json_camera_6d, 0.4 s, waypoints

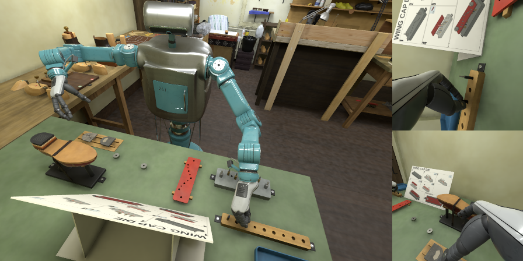R -481 -93 718, 52 70 49, -17 65 -74, 96, tips 15 -12 123, 21 106 124, 4 106 125. L 163 295 565, 32 89 32, 56 -45 70, 0, tips 15 -38 124, 16 -56 125, 7 -44 72. Base. Camera 1478, 6 -75 -66
{"right": {"position": [-0.481, -0.093, 0.718], "rotation": [0.838, -0.301, -0.455, -0.169, 0.649, -0.742], "gripper": 0.096, "thumb": [0.015, -0.012, 0.123], "index": [0.021, 0.106, 0.124], "middle": [0.004, 0.106, 0.125]}, "left": {"position": [0.163, 0.295, 0.565], "rotation": [-0.764, 0.043, 0.644, 0.562, -0.447, 0.696], "gripper": 0.000, "thumb": [0.015, -0.038, 0.124], "index": [0.016, -0.056, 0.125], "middle": [0.007, -0.044, 0.072]}, "base": [0.000, 0.000, 0.000]}

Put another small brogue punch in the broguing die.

{"right": {"position": [-0.481, -0.093, 0.718], "rotation": [0.838, -0.301, -0.455, -0.169, 0.649, -0.742], "gripper": 0.096, "thumb": [0.015, -0.012, 0.123], "index": [0.021, 0.106, 0.124], "middle": [0.004, 0.106, 0.125]}, "left": {"position": [0.164, 0.288, 0.559], "rotation": [-0.765, 0.045, 0.643, 0.561, -0.445, 0.698], "gripper": 0.000, "thumb": [0.016, -0.048, 0.122], "index": [0.018, -0.048, 0.123], "middle": [0.007, -0.044, 0.068]}, "base": [0.000, 0.000, 0.000]}
